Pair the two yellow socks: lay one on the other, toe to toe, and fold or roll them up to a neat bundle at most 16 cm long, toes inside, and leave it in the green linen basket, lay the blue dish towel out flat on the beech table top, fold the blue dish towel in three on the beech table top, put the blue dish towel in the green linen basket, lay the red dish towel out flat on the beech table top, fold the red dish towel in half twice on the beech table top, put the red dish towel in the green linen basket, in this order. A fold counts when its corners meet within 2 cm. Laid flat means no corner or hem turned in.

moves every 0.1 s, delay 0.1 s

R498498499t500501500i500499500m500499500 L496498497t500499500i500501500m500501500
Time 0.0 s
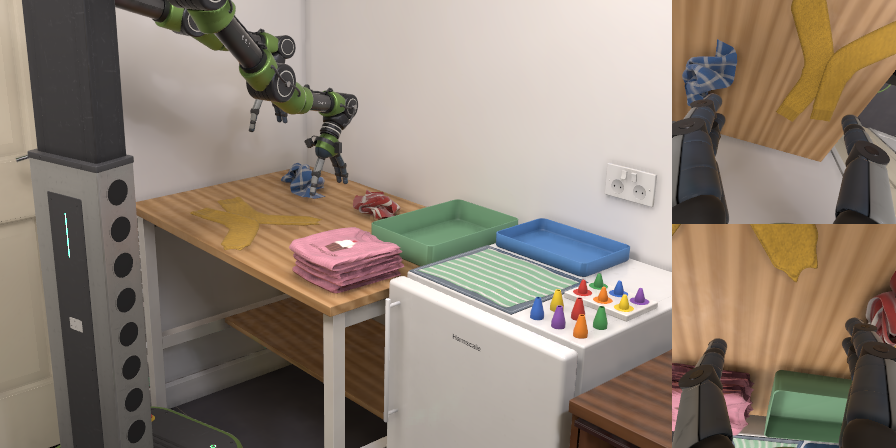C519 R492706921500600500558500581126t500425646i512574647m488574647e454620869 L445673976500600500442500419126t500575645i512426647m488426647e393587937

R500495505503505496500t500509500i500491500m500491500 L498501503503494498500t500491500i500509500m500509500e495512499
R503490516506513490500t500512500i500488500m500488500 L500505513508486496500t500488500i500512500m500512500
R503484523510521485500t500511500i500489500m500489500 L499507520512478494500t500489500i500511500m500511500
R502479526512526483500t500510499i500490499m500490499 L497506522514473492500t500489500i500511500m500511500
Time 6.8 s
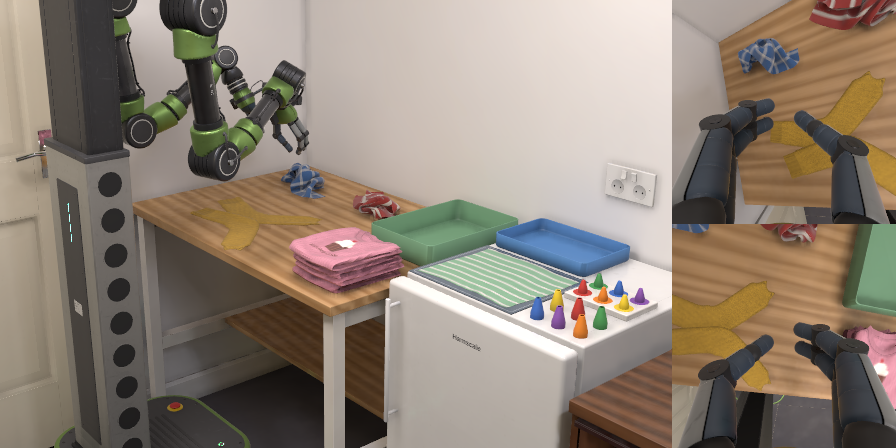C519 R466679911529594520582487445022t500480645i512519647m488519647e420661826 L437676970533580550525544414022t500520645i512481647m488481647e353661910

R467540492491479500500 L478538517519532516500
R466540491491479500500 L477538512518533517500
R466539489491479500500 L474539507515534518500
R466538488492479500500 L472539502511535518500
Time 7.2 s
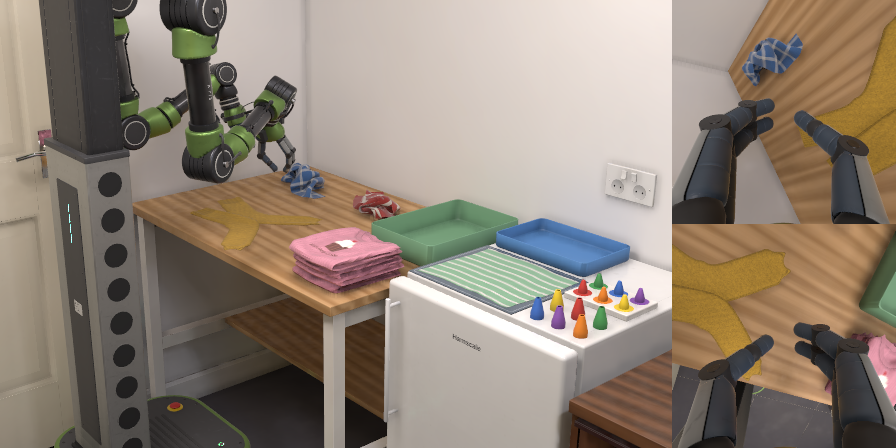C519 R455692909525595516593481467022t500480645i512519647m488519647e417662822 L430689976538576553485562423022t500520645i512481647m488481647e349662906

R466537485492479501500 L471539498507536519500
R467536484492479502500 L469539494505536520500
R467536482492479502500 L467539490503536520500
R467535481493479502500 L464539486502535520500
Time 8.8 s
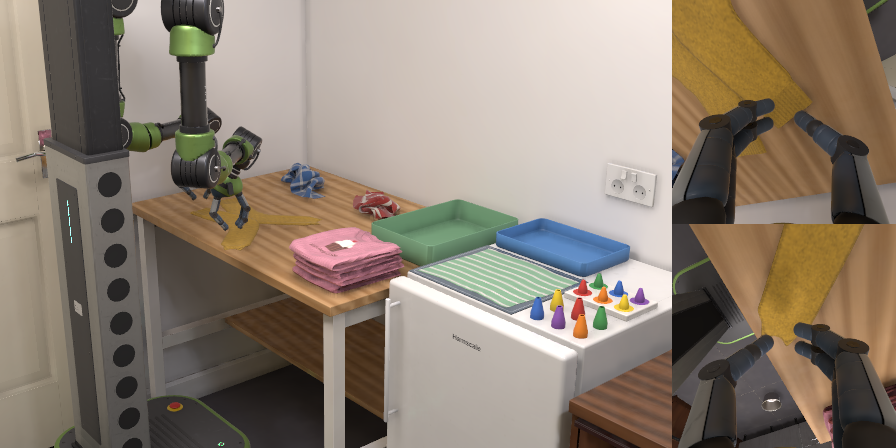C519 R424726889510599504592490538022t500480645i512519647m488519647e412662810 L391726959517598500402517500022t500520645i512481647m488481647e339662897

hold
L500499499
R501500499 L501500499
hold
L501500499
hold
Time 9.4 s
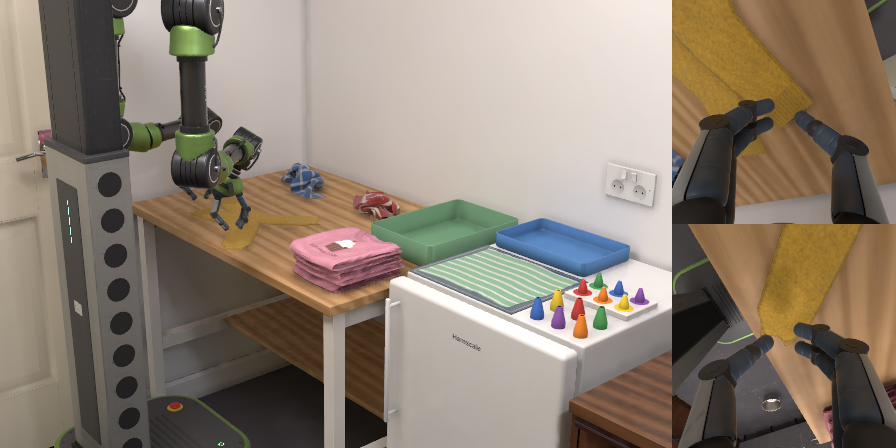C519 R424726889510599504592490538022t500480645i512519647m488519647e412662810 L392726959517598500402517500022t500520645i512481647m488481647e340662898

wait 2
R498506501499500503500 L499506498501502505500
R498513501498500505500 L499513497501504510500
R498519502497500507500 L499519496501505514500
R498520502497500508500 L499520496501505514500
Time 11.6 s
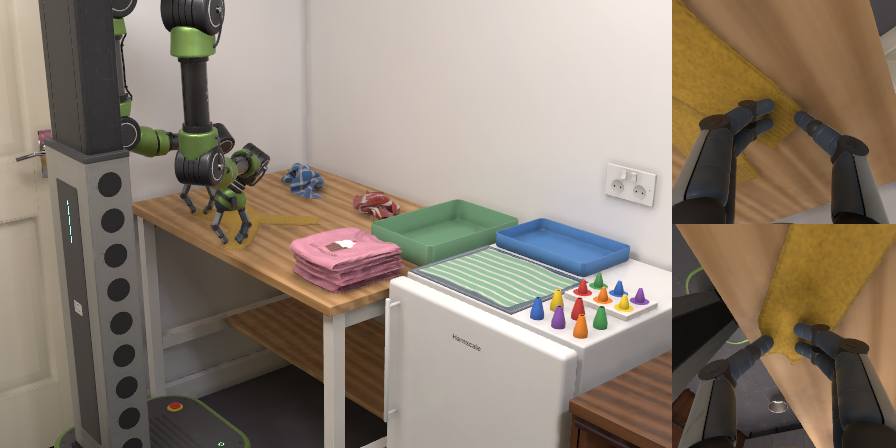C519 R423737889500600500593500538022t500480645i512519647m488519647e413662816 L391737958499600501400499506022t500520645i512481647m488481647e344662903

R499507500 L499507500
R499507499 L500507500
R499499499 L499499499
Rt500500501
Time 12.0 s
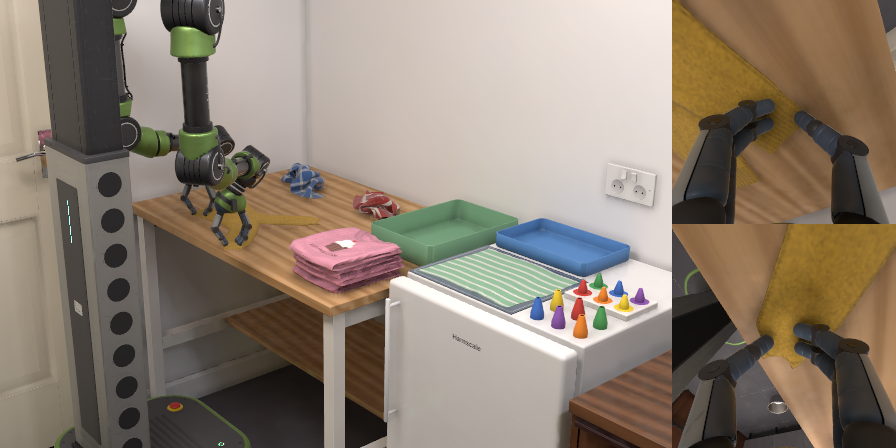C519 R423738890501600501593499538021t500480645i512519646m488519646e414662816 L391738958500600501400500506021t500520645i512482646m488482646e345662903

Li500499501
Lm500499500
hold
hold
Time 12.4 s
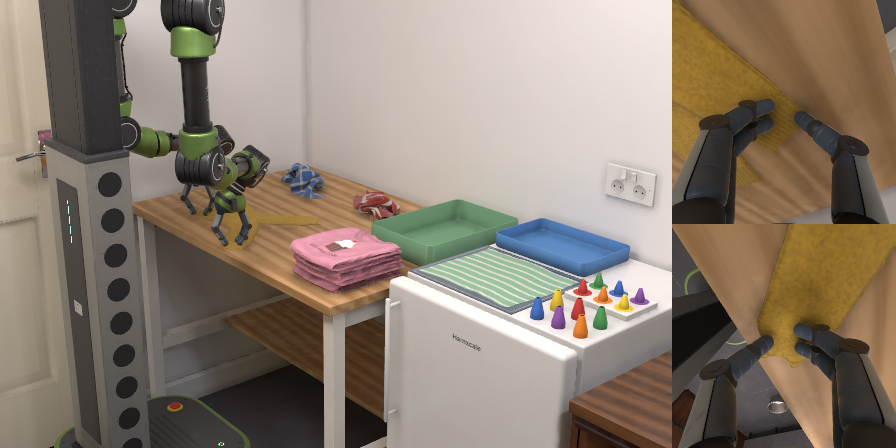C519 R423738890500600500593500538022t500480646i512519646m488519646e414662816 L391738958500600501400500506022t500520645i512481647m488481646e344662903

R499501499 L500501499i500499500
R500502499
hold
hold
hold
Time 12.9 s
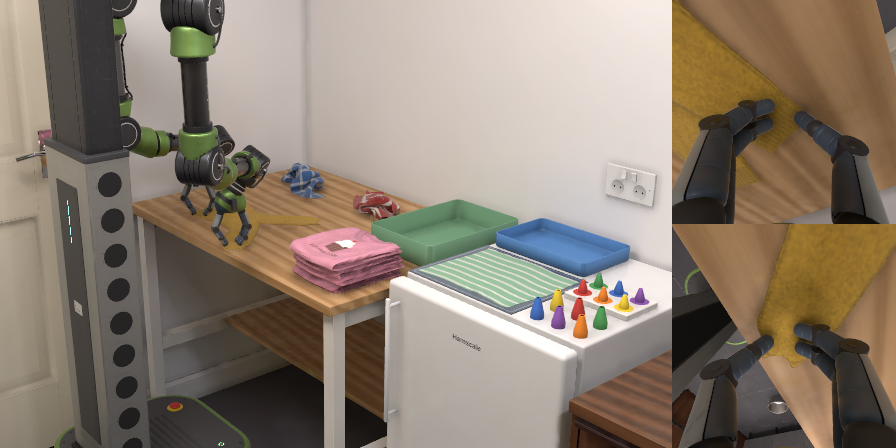C519 R423738890500600500593500538022t500480646i512519647m488519647e414662816 L391738958500600501400500506022t500520645i512481646m488481646e345662903

L499501500
L499502500i500498501m500499501
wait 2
Rm500501501
Rt500499500
hold
Rt500505499i500496500m500496500 Lt500496500i500503501m500503501
R499503499t500505500i500495500m500495500 L499503499t500495500i500504500m500505500
R498504498t500505500m500495500 L498504499i500504500
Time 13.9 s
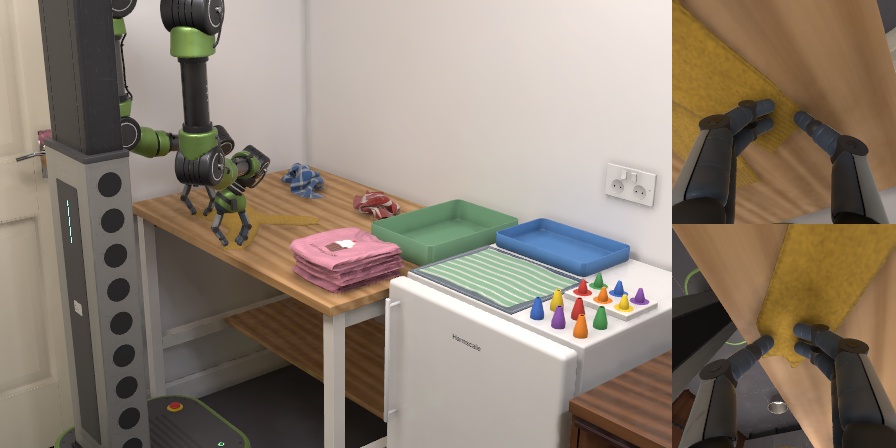C519 R423738890500600501593499538015t500484645i512516646m488516647e414662816 L391738958500600501400500506016t500517645i512484646m488484647e345662903

R497504498t500504500i500495500m500495500 L497504499t500495500i500505500m500505500
R496503498t500505500i500496500m500495500 L496504499t500495500m500505500
R496503498i500496500 L496504499i500504500
R497503498t500504500i500496500m500496500 L496504499t500496500i500504500m500504500
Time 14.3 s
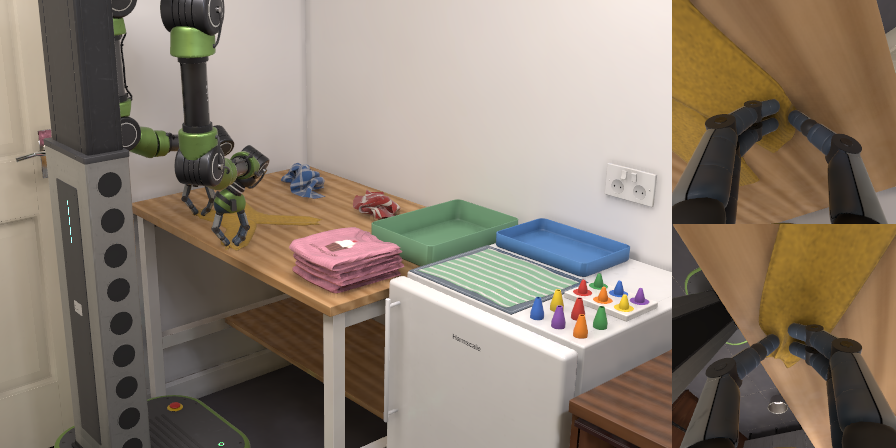C519 R422738889500600501593499538006t500488645i512512646m488511646e413662816 L391738958500600501400500506007t500512645i512488646m488489646e344662903

R497503498t500504500i500496500m500496500 L496504500t500496500m500504500
R497503498t500504500i500496500m500496500 L496504500499500500500t500496501i500503501m500504501
R497503497t500504501i500496501m500496501 L496504499t500496501i500503501m500504501
R497503497t500504500i500496500m500496500 L496504499t500496501i500503501m500504501
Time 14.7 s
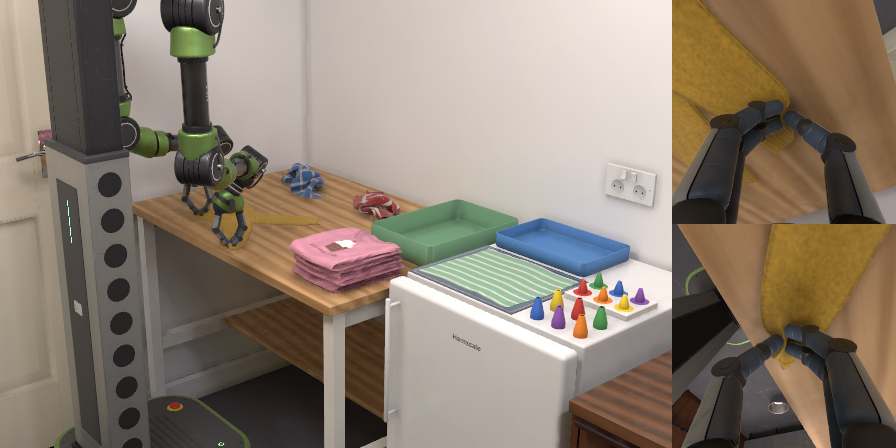C519 R422738889500600501593499538000t500492645i512508646m488507646e413662815 L390738958500600500400500506000t500508646i512491646m488492647e344662903

Rt500505500i500495500m500496500 L496504499t500499500i500505500m500505500
R498504498t500504500i500494500m500494500 L496505499t500500499m500501499
Rt500507497i500494498m500494498 L496505499t500492496i500506497m500507497
Rt500520489i500484492m500484492 Lt500479489i500514493m500516492
Rt500531480i500475486m500475486 Lt500469481i500522488m500524487
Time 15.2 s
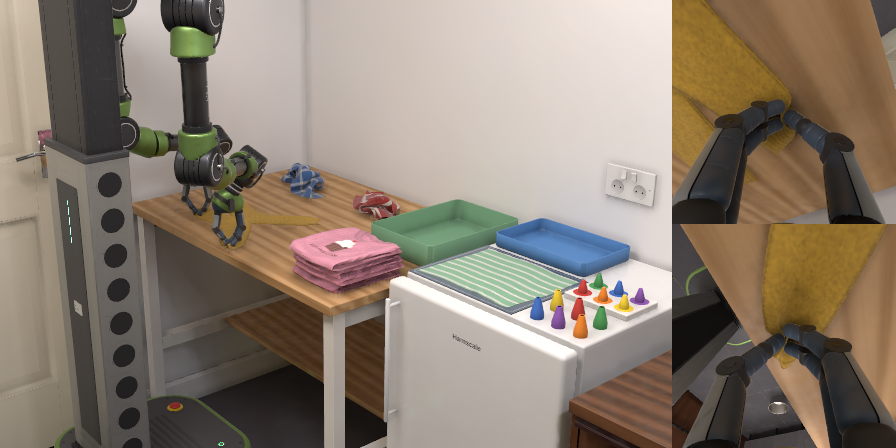C519 R421738889501600501593499538000t500493646i512507647m488506647e413662815 L390738958500600500400500506000t500508646i512492647m488493647e344662902

Rt500533477i500474485m500473484 Lt500467478i500525486m500527485
hold
Rm500474485 Lm500525486
Rt500531479 Lt500470479
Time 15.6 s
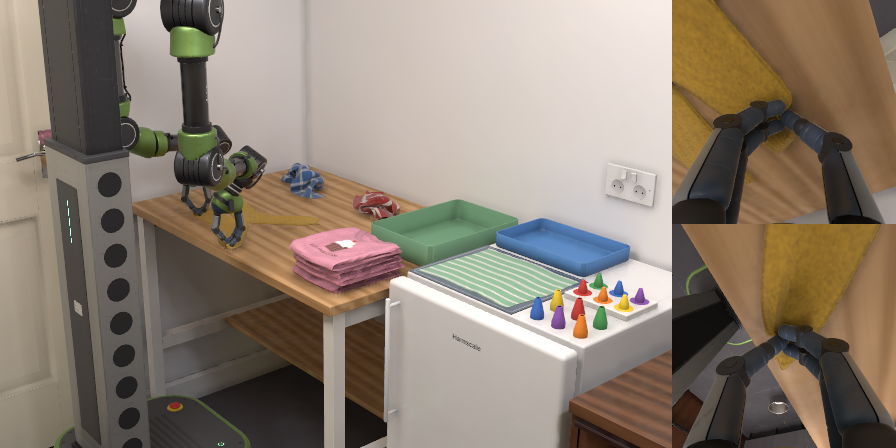C519 R421738889500600501593499538000t500495645i512502645m488505646e413662815 L389738958500600500400500506000t500505645i512493646m488494646e344662902

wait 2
R505488503501498495500 L500488501500497494500
R511472508504495491500 L502472503500494488500
R516459513506494487500 L505458506500491482500
R519455516507493485500i500481488 L506453507500489481500
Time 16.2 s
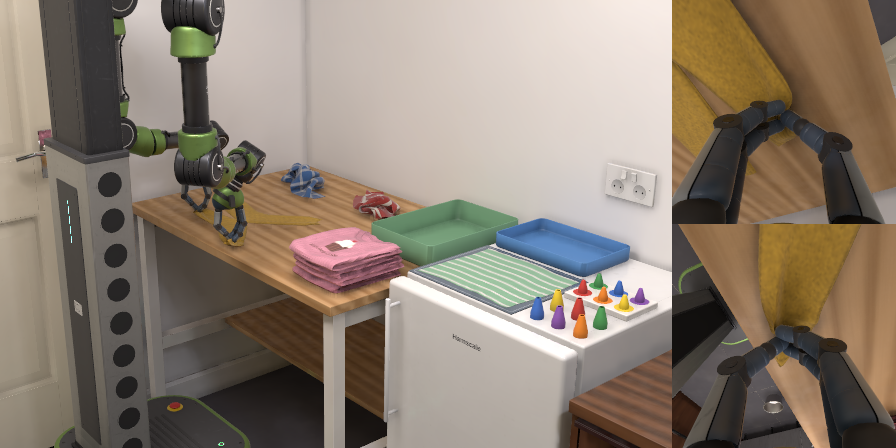C519 R424732891508600504591491541000t500497644i512500644m488505646e413662814 L390732959510599500401510501000t500505644i512493646m488495646e341662899

R523457519508493484500 L505456508501487481500
R526460522509492483500 L506460508502485482500
R529463525509492483500 L506464508503484482500
R530465526509491483500 L506466509503483483500
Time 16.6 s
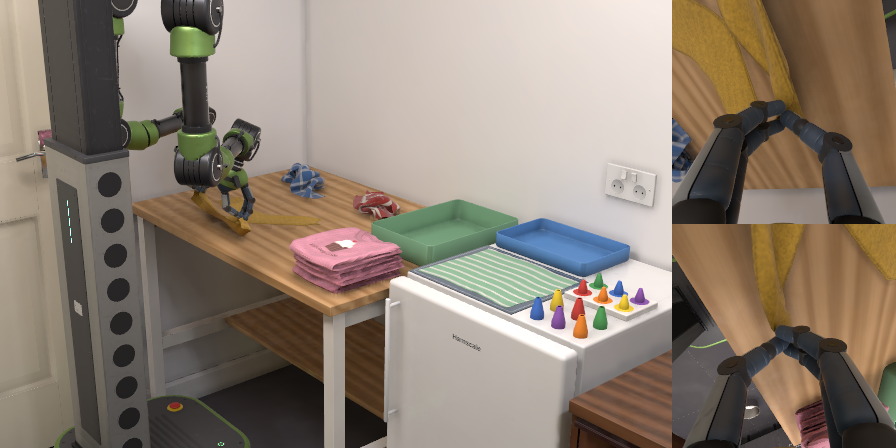C519 R433719898525596515584471547000t500497644i512500644m488505646e413662815 L393718962530595505406531486000t500505644i512493646m488495646e338661895

R532468527509491484500 L505469508504483484500
R532470528509490485500 L506471508504482485500
R534473531508489488500 L506473506504480488500
R535476532507488490500 L507475506504478490500
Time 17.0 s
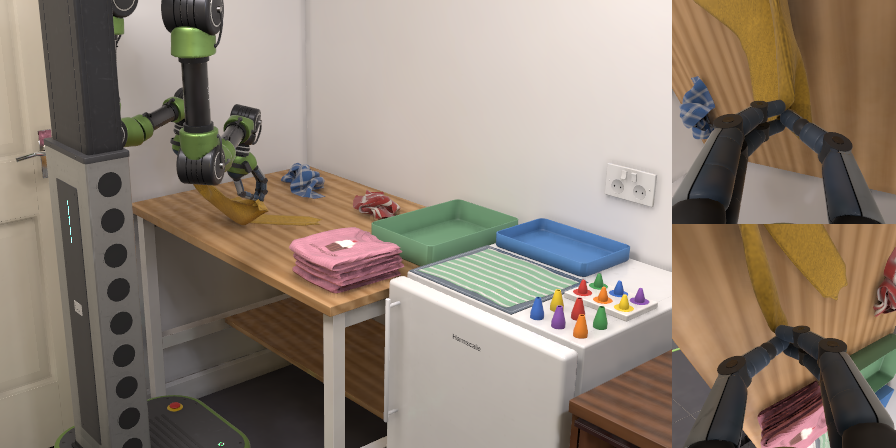C519 R443709908537589527572454552000t500497644i512500644m488505646e414662819 L395709965544588517417547470000t500505644i512493646m488495646e337661891

R536479533506487492500 L507478506504476492500
R535482532505488493500 L507481505504477492500
R525487523504491495500 L504487503502483494500
R514492512502495497500 L502492501501491497500
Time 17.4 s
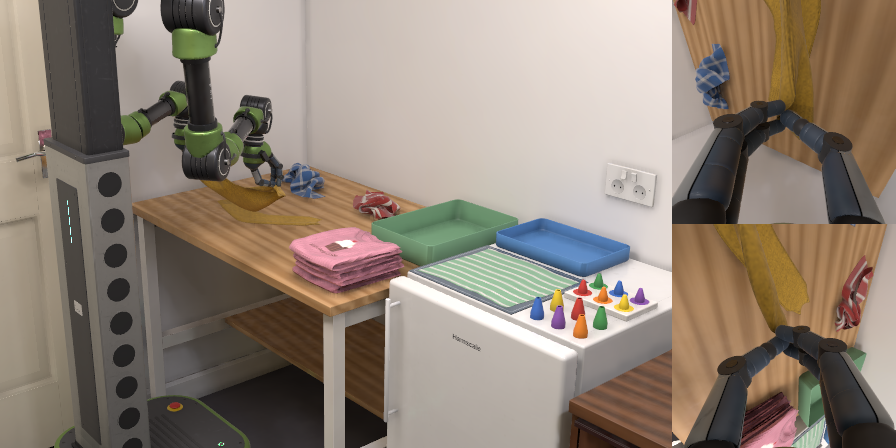C519 R455702919540584538561445558000t500497644i512500644m488505646e417661827 L398702968545584532432555452000t500504644i512493646m488496646e335660889

hold
hold
hold
hold
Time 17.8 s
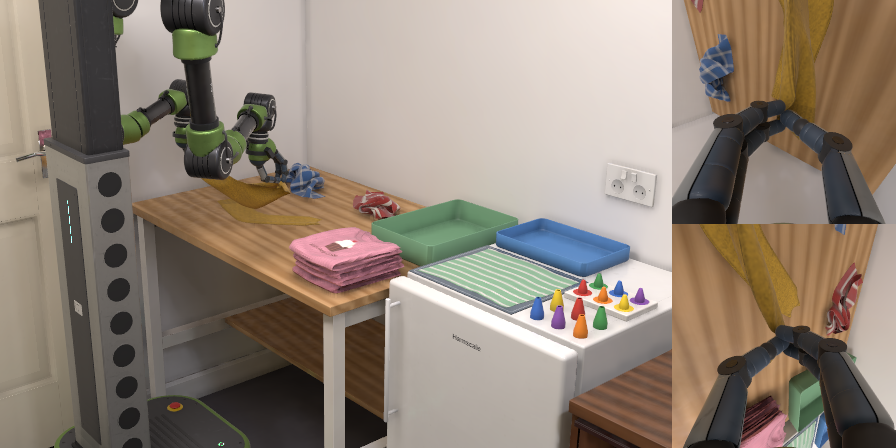C519 R456702920540583539559445558000t500497644i512500644m488505646e417661828 L398702968545583533433555451000t500504644i512493646m488496646e335660889

hold
hold
hold
hold
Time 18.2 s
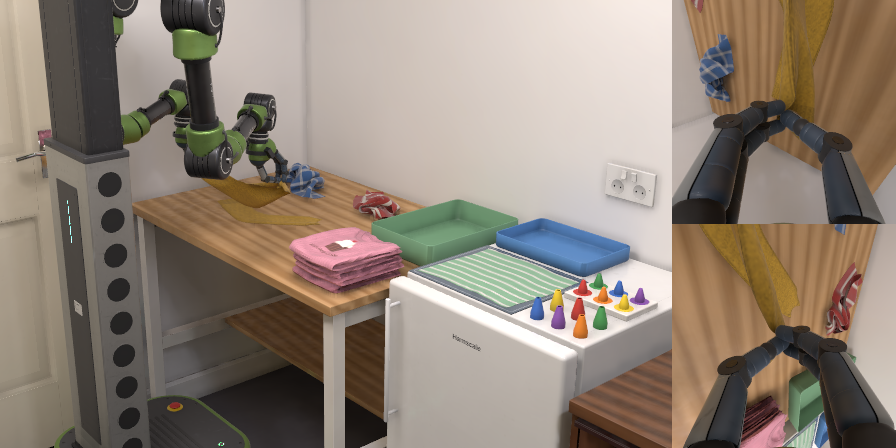C519 R456702920540583539559445558000t500497644i512500644m488505646e417661828 L398702968545583533433555451000t500504644i512493646m488496646e335660889

hold
hold
R491510491498500503500 L492510490498498502500
R486520484495500505500 L487521483496495505500
R491528490494499507500 L492528489495493506500
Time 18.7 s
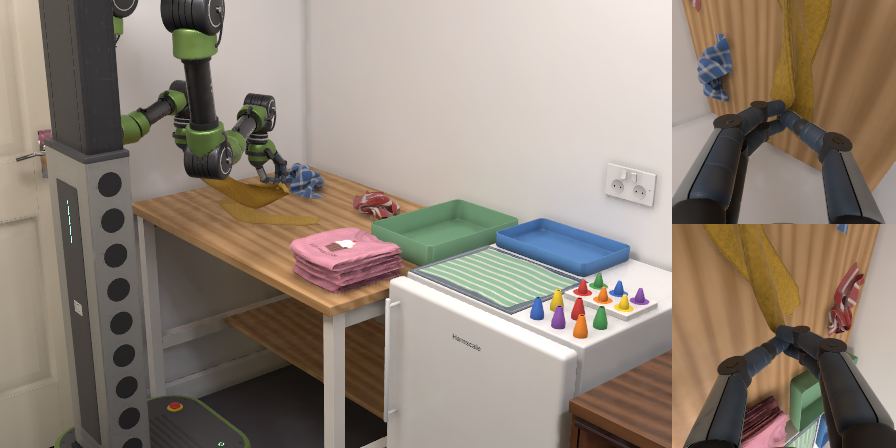C519 R454704918538585537561447559000t500497644i512500644m488505646e417661827 L396704966542585532433553449000t500504644i512493646m488496646e334660888

R503528503494498506500 L504528502496491506500
R517524519495497506500 L518524519497489504500
R526521530494497506500 L527521530498487503500
R530521535491497509500 L530521535496486503500
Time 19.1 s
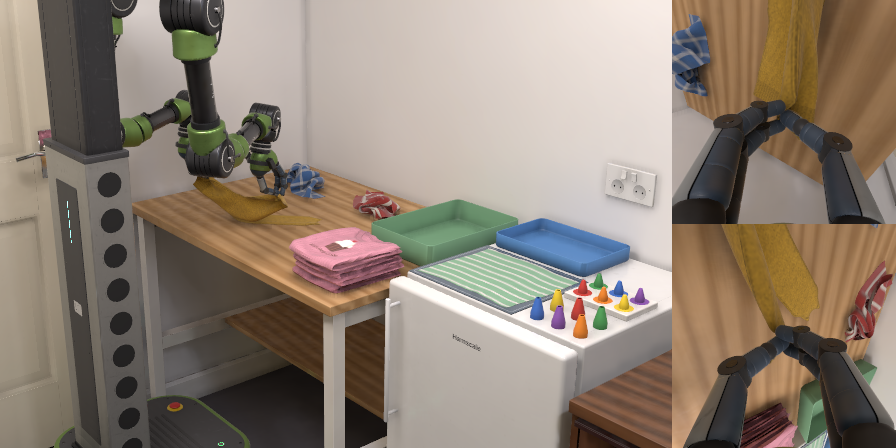C519 R457713921531590532563455564000t500497644i512500644m488505646e420660834 L399713969534588533436547439000t500504644i512493646m488496646e338661894

R531523536487497512500 L530522534494487505500
R529524533485496514500 L528524531492488506500
R526525529486497514500t500528480 L525526528491489507500
R521525523491497509500 L521526524490491507500
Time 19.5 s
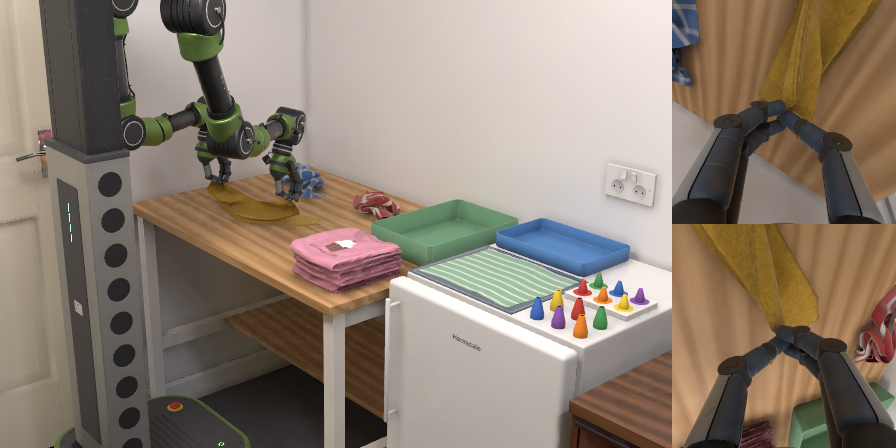C519 R466721933517597519565475572000t500497644i512500644m488505646e432651857 L409721980524592530443538427000t500504644i512493646m488496645e350662909

R517524517497498503500 L517525521489492507500
R514525514501498499500 L515524518489493508500
R512525513503498497500 L513524516488493508500
R511523512504498497500 L512523515485494510500
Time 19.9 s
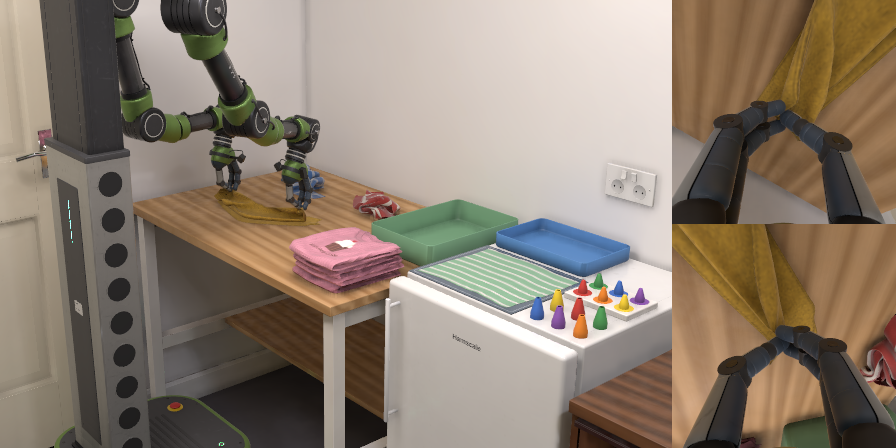C519 R472730939515597517564478574000t500497644i512500644m488505646e439643868 L414730987513597520447524419000t500504644i512493646m488496645e362658923

R511521511504498497500 L512521514482495511500
R509517509503499497500 L510516512483496511500
R506511505502499498500 L506509507488497508500
hold
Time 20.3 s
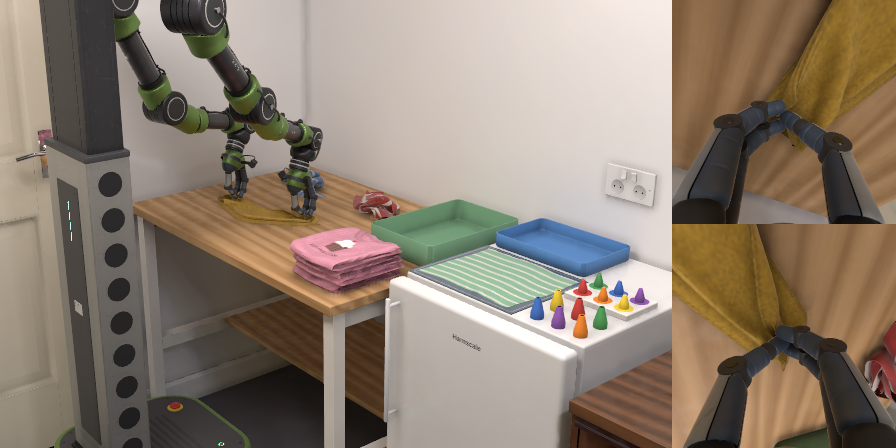C519 R475736943517596520562473574000t500497644i512500644m488505646e443636876 L417736991501600502450503414000t500504644i512493646m488496645e375649941

hold
hold
hold
hold
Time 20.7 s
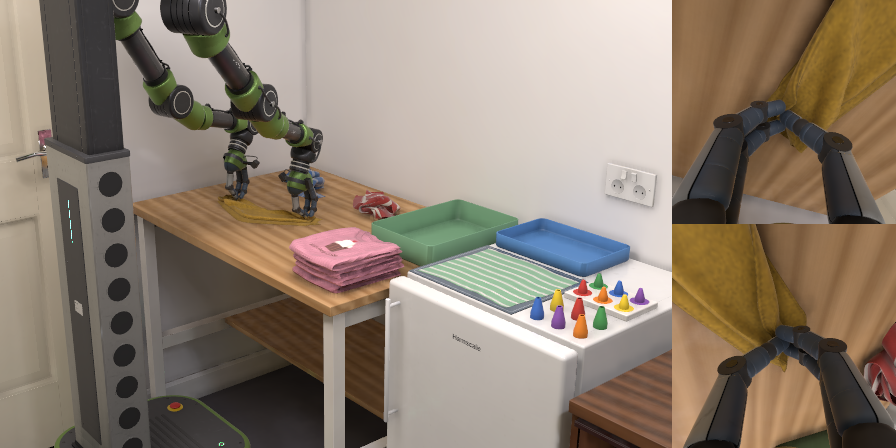C519 R475737942517596521561473574000t500498644i512500644m488505646e443635876 L417736991500600500451500413000t500504644i512493646m488496645e376648943

Lt500471480
R501499500t500520486i500489492m500482490 L501499500t500479486i500517491m500515491
R501499500t500498497i500508499m500502497 L501499500t500502497i500497498m500495498
R502499501501500499500t500478501i500523502m500518500 L501498501t500523501i500481501m500478501
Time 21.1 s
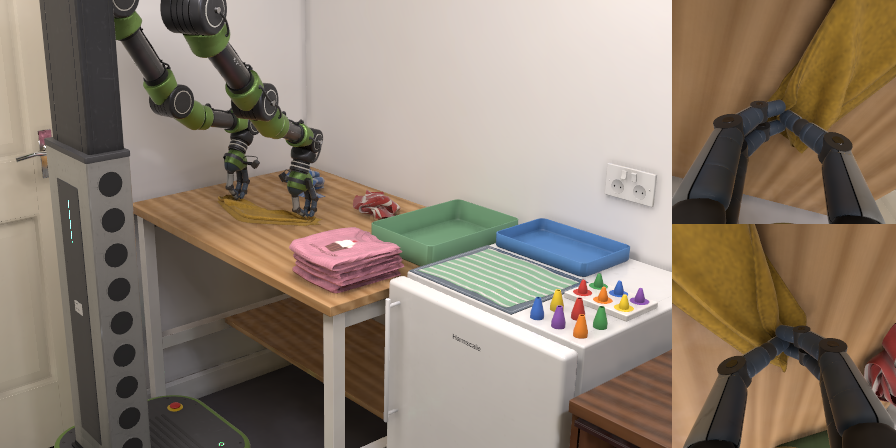C519 R475737943517596521561473574000t500497643i512501644m488506646e443634877 L417737991500600500450500413000t500504643i512492645m488495645e376648943

R502499501504500498500t500475502m500520501 L502498503t500528502i500477501m500475501
R502499501507500496500t500472503i500526503m500523502 L502498504t500527503i500478502m500476502
R502499501t500479501i500514501m500512500 L503498504t500513501i500489501m500488501
R503500501t500482501i500507500m500505500 L503498504t500503500i500496500m500496500
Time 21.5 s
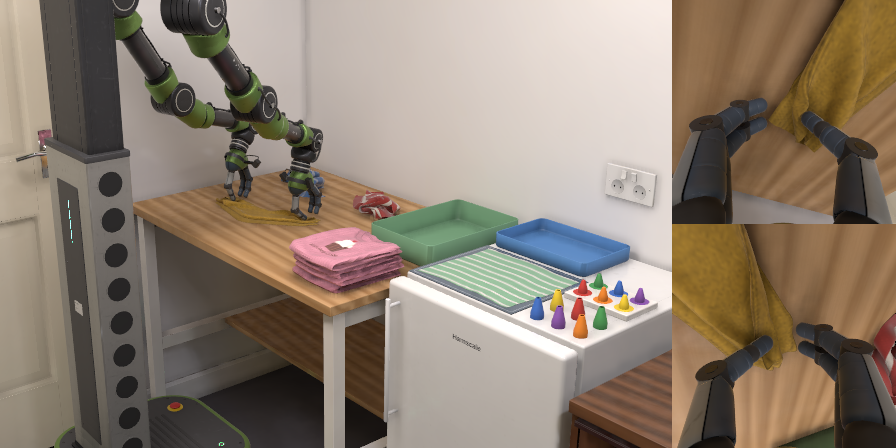C519 R477736945520594526561467572034t500476644i512527646m488528647e442638873 L418736992500600500450500413045t500532645i512470647m488470647e378646945

R504499502t500484502i500501500 L504497505
R504498503 L504495507
R505494504 L504491507
R504490503500501500500t500492502 L504486507501499499500
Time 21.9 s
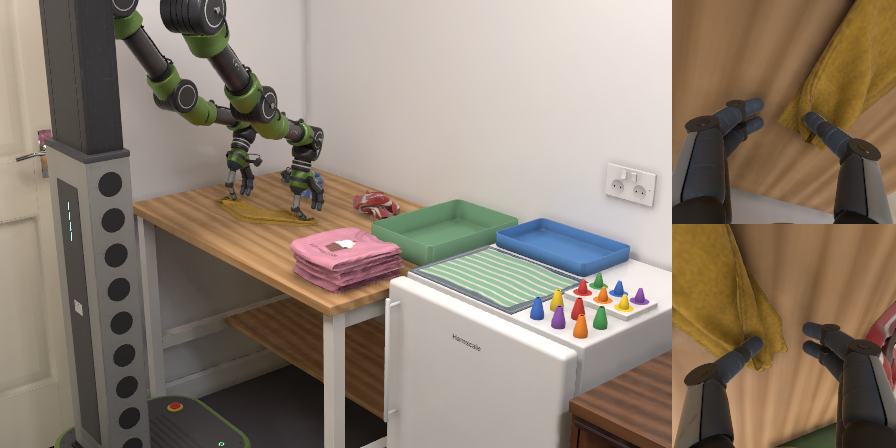C519 R478735946521594527560466572045t500465645i512528646m488528646e443636875 L419735995500600500450500413044t500531645i512470647m488470646e379644947

R502485501499507502500 L501482503506494495500
R499481498497513504500t500499501 L497481498511488491500
R497479496496518506500t500504500 L493480493516483486500
R495478494495522507500t500509499 L490479491519480484500
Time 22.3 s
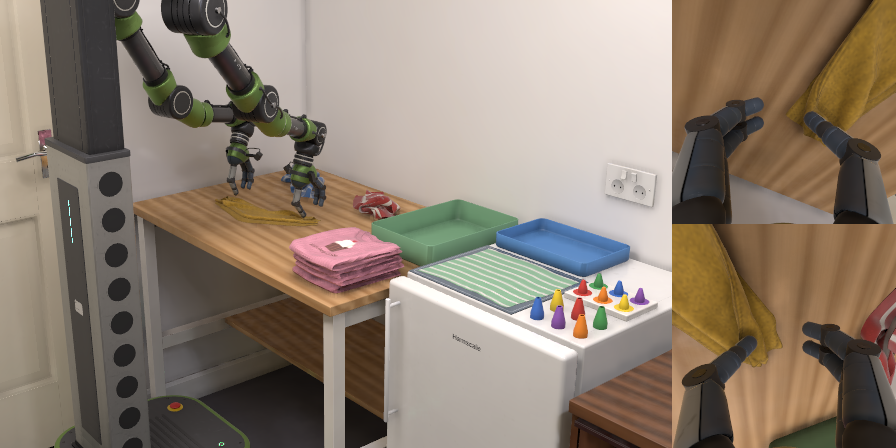C519 R479730947520596522569470566049t500462646i512528646m488528646e443636875 L420730996507599510460512409044t500531645i512470647m488470646e372651939

R495480493495525509500t500509499 L490480490515477486500
R495483493495528510500 L491483491508474491500
R496487493496531510500 L492487493500472495500
R496490494496533510500 L493491494493470499500
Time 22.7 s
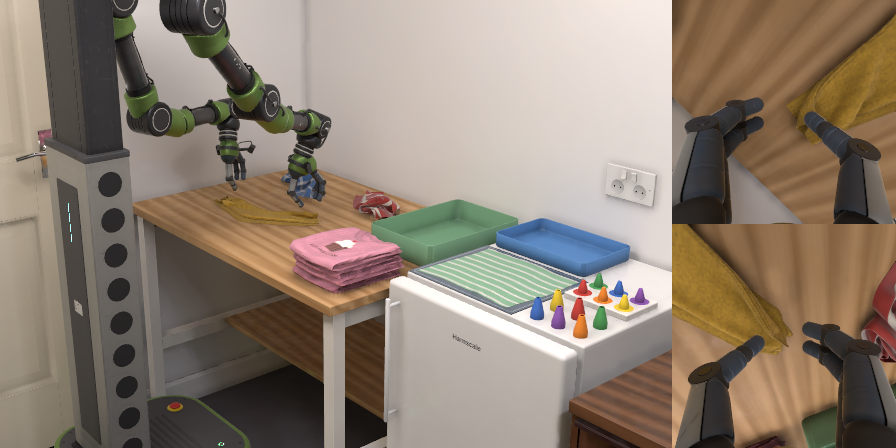C519 R477724945515598511588481543040t500470645i512528646m488528646e445635875 L417724994514596525488527404044t500531645i512470647m488470646e361658926

R495492494497533510500 L493493494489470501500
R495493493497534510500 L492493493487469501500
R494494492497534510500 L491493493487469502500
R494494491497534510500 L491493493487469502500
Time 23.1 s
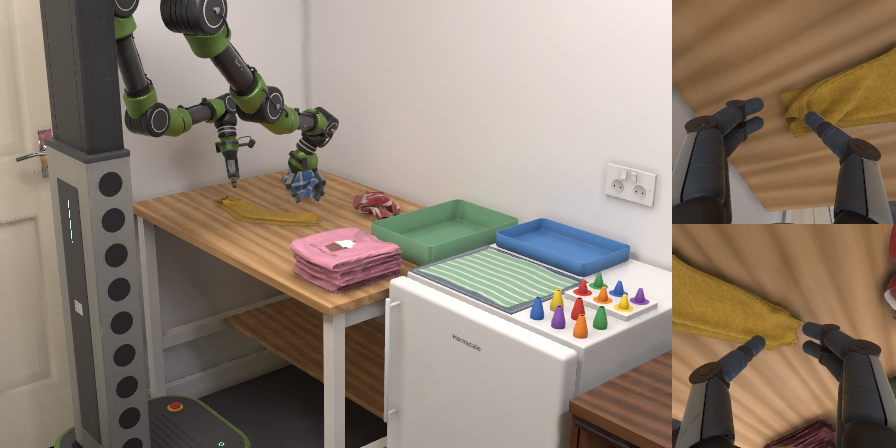C519 R475722943506600502600494503040t500471645i512528646m488528646e447637872 L414722992505599514526513404044t500531645i512470647m488470646e360658927

R495495493498528508500 L492495495489475501500
L495497496493484501500
R498498497500508503500
hold
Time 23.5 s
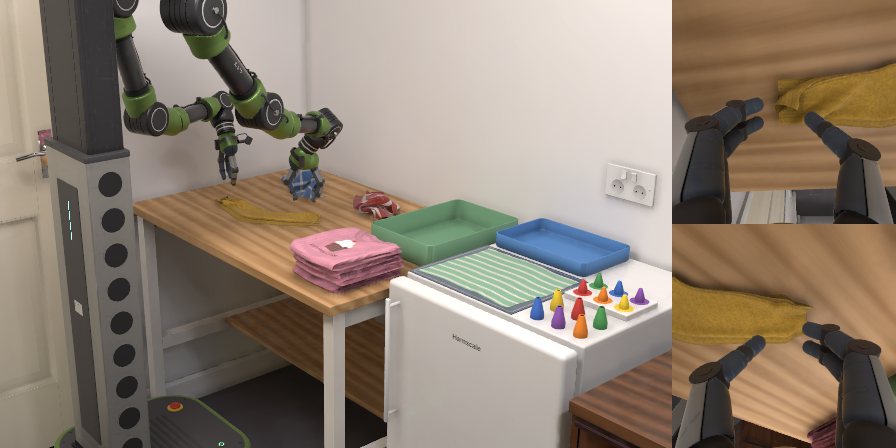C519 R474721941501600500599499483040t500471645i512528646m488528646e447640869 L412721991501600507542506410044t500531645i512470647m488470646e360658928

hold
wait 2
R499501498500501500500 L499500498t500501500i500499500m500499500
R497510499500510500500 L498509496498496500500t500503500i500497500m500497500
R493520499500521500500 L495520494496492500500
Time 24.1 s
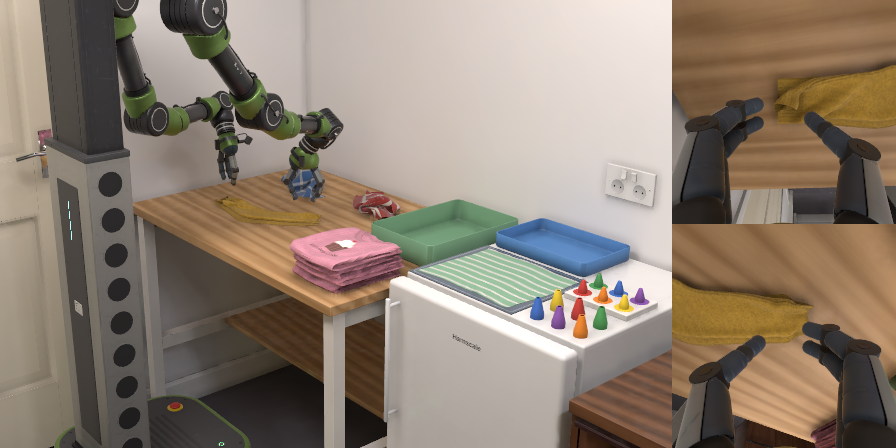C519 R474722941500600500598500482040t500471645i512528646m488528646e446640868 L412722990501600507543506410045t500532645i512469647m488470646e360658928

R490528499500529500500 L493528492495488500500i500498500
R489530500501531500500 L493529491495487500500
R492522500501523500500 L495521493
L497512495498495500500
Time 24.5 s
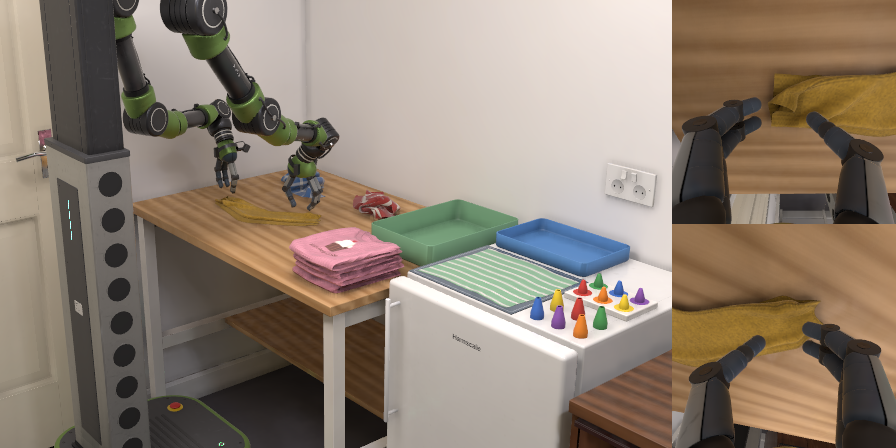C519 R471730942500600500589500454040t500471645i512528646m488528646e444643865 L410730988501600501554501416050t500534645i512467647m488467646e359658928

hold
hold
hold
hold
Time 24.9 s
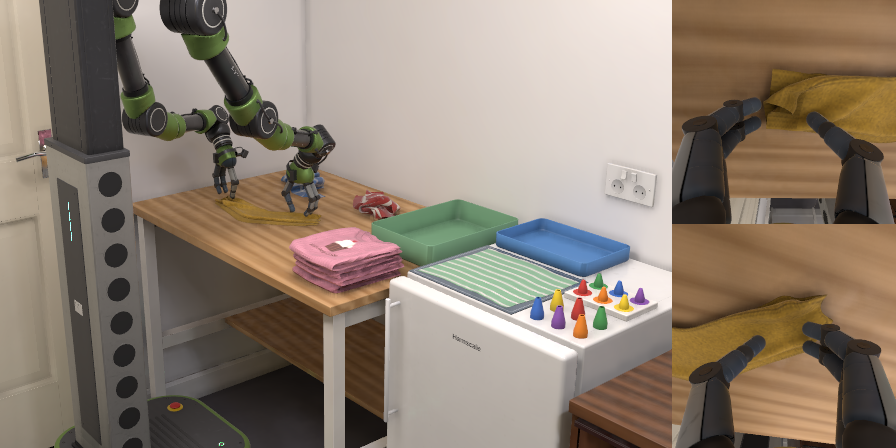C519 R470732942500600500585500448040t500471645i512528646m488528646e443644864 L410732988500600500556500417050t500534645i512467647m488467646e359658928

R500506499500500499500 L499506499
R500513499 L499514499500499501500
R500517499 L499518499
R500516499 L500516499
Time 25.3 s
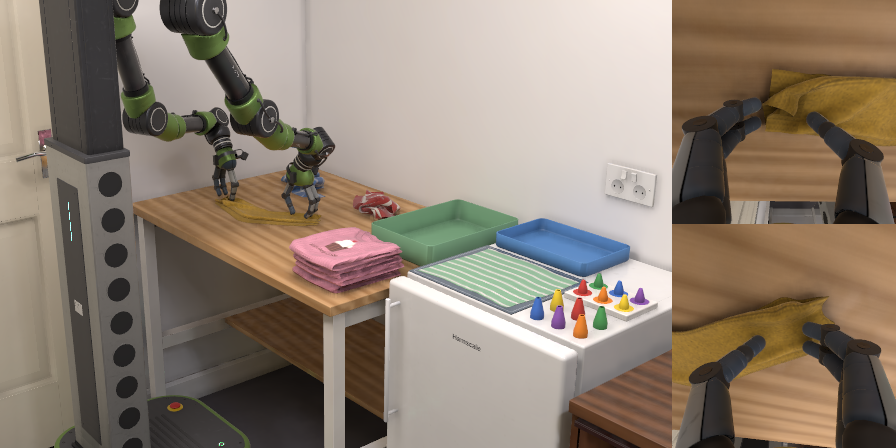C519 R471736942500600500585500448040t500471645i512528646m488528646e444642866 L410736988500600500556500417050t500534645i512467647m488467646e359658929

R500511499 L500510499
L500505499
hold
hold
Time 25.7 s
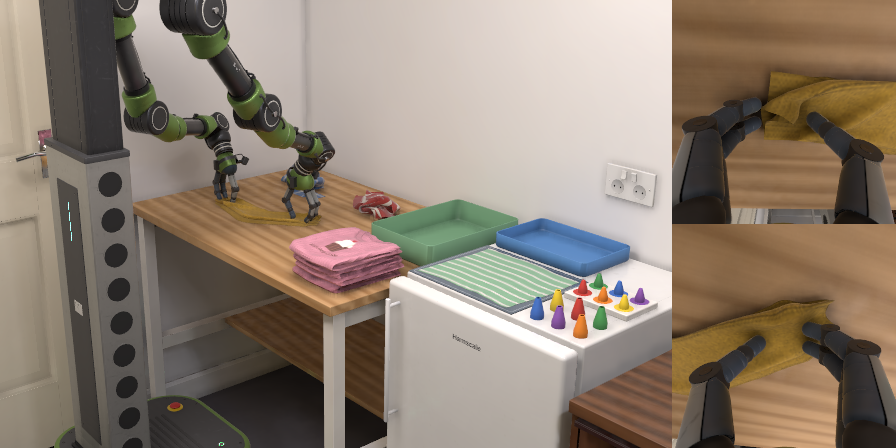C519 R471738942501600500585500448040t500471645i512528646m488528646e446640868 L410738988500600500557500418050t500534645i512467647m488467646e360657930

hold
R498504498t500503500i500496500m500496500 L500503499t500497500i500504500m500504500
R497505498t500504500 L501504498t500496500i500505500
R497505499 L501504497m500505500
R497505499t500504500i500496500m500496500 L501503497t500496501i500505500m500505500
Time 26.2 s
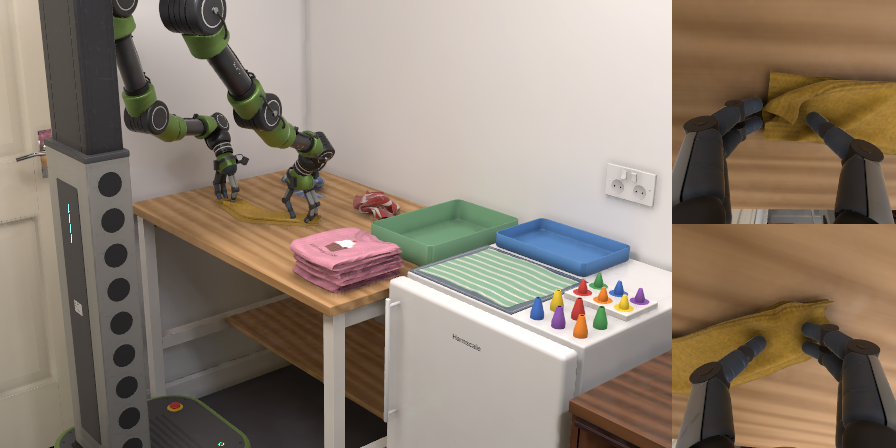C519 R470738942501600501585500448036t500473645i512526646m488526646e446640869 L410738987500600500556500417045t500532645i512470647m488470646e360657930

R497505499t500504500i500496500m500496500 L501503497t500496501i500505500
R496505499 L501503497t500496501i500505500m500504500
Rt500504501i500496501m500496501 L501504497t500496500i500505500m500504500
R496505498i500496501 L501504497t500495500i500505500m500504500
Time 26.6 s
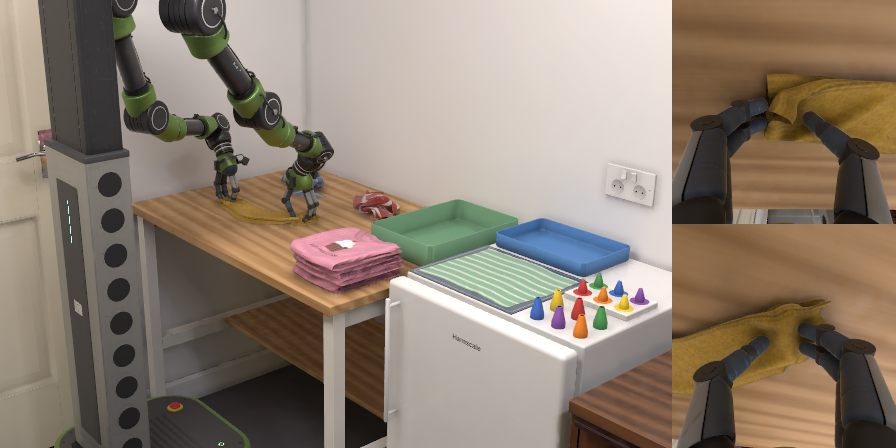C519 R470738943501600501585500448029t500476645i512523646m488523646e446639869 L410738987500600499556499417037t500529645i512476647m488475646e360657930

R496505498t500504501m500496501 L502504496i500505500m500504500
R496505498t500505500i500495500m500495500 Li500505500m500504500
R496505499t500505500i500495500m500495500 L501503497t500496500i500505500m500504500
Rt500505500i500495500m500495500 L501503497i500505500m500504500
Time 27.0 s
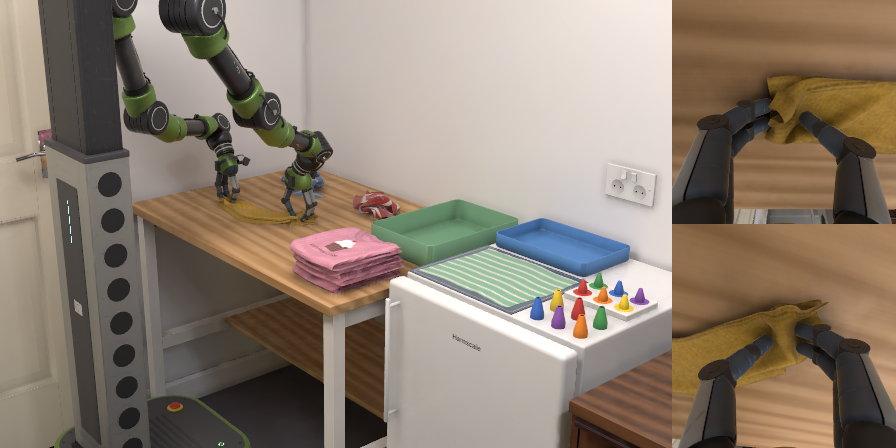C519 R469738943501600501585500448021t500480645i512519647m488519646e445639870 L411738986500600499556499417028t500525645i512481647m488479646e360657929

R496505498t500505500i500495500m500495500 L501503497t500497501i500505500m500504500
R496505498t500504500i500495500m500496500 L502503496t500497501i500505500m500504500
R496505498t500504500m500496500 Lt500497501i500505500m500504500
R496505498t500504500i500496500m500496500 L501504497t500496501i500505500m500505500
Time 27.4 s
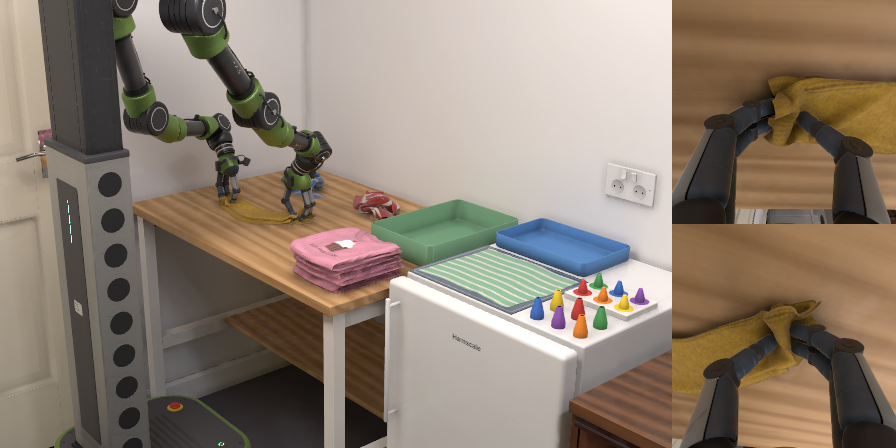C519 R468738944501600501585500448010t500485645i512513646m488514646e445639870 L412738985500600499556500417019t500521645i512487647m488484646e360658928

R496505498t500502500i500496500 L501504497t500496501i500506500
R496505498t500499500i500496500m500496500 L501504497i500506499m500505500
Ri500496500 L501504497t500502500i500506499m500505500
Ri500495500m500496500 L501504497i500506499m500505500
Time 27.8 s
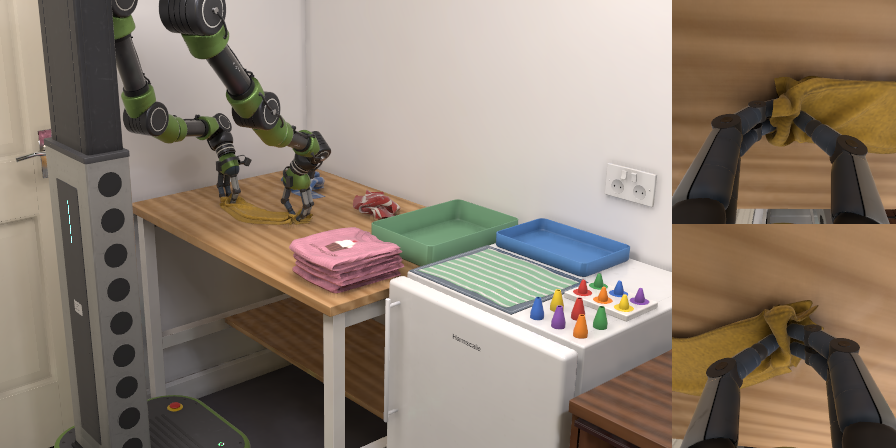C519 R468738944501600501585500447007t500487645i512511646m488511646e445639870 L412738984500600500556500417011t500518645i512491647m488487647e360658928

Li500506500m500505500
Rt500498501i500501500m500496501 Lm500505500
Ri500501500 Li500506500m500506500
R497505497m500496500 Lm500506499
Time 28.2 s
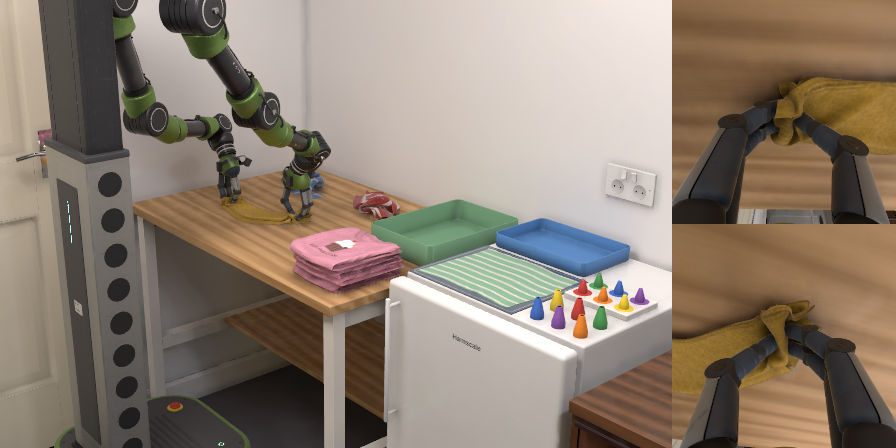C519 R468738945501600501585500447006t500486645i512509646m488509646e445639870 L412738984500600500556500417007t500518644i512496647m488492647e360658928

Rt500505498i500495498m500496498 Lm500506499
Rt500517492i500485494m500487494 L500503498500500500500t500497500i500506497m500505498
Rt500527484i500477488m500479488 Lt500485494i500515491m500513493
Rt500529482i500476487m500478487 Lt500474487i500524485m500521487
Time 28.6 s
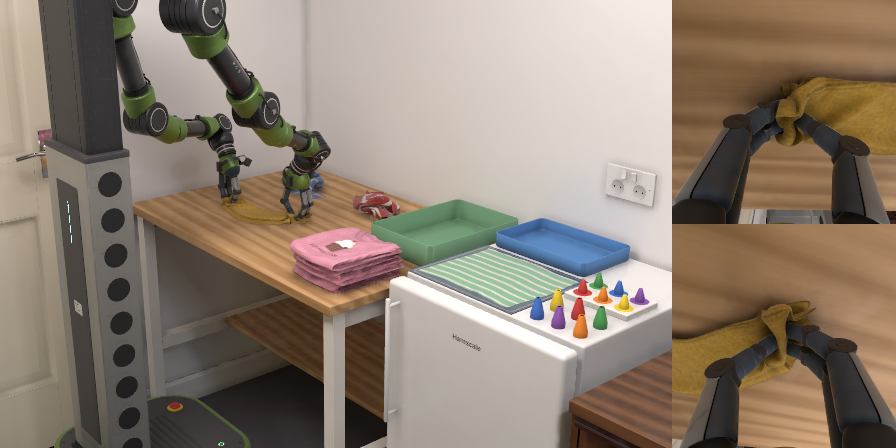C519 R467738945501600501585500448002t500488644i512507645m488506645e445639870 L412738984500600500556500417002t500517644i512499647m488497646e360658928

Rt500528484 Lt500471485i500526484m500524486
Ri500477488 Lt500472485
Lm500521487
hold
hold
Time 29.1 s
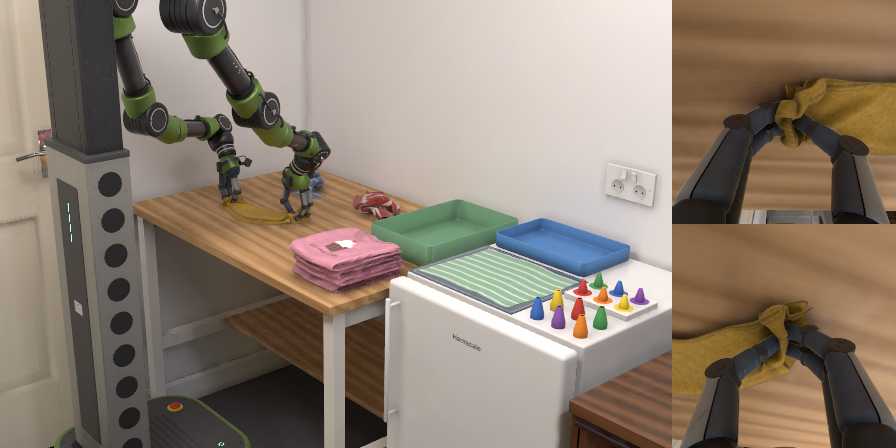C519 R467738945501600501585500448001t500489643i512507645m488506645e444639870 L413738984500600500556500417000t500516643i512500646m488500645e360658928

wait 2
R497501497
R492488500499501501500
R485474503
R476463508499502501500
R469461511
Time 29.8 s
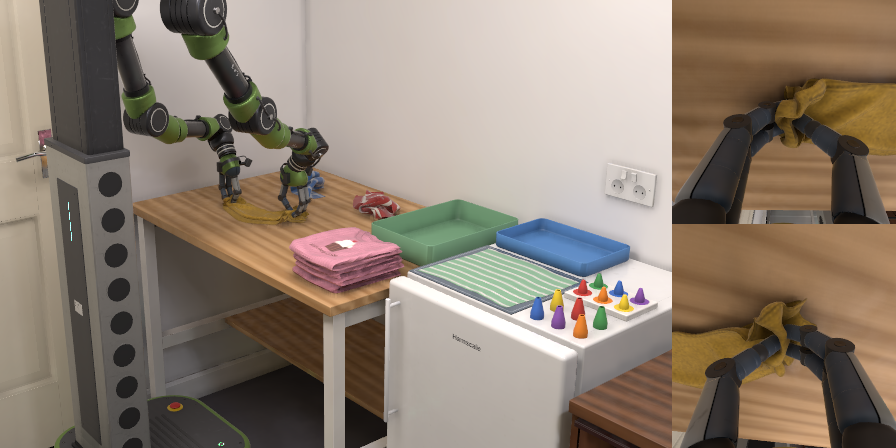C519 R464732946500600500585500447000t500489643i512507645m488506645e440644866 L413738984500600500556500417000t500516643i512500646m488500645e360658927

R461467515500503500500
R457476517500503500500
R453487519500504500500
R452496519500504500500
